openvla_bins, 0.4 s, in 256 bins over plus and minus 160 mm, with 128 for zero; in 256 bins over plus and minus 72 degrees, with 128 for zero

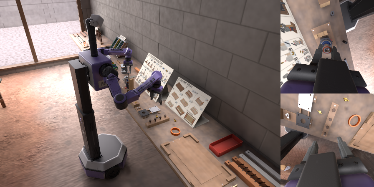R 126 48 1594, 1 85 52, 85 27 -46, 64. L -125 -222 2087, 0 95 31, -100 -2 5, 31. Base. Camera 1131, -1 -85 -52

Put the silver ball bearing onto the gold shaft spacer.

128 128 128 128 128 128 173 128 128 128 128 128 128 56 128 128 128
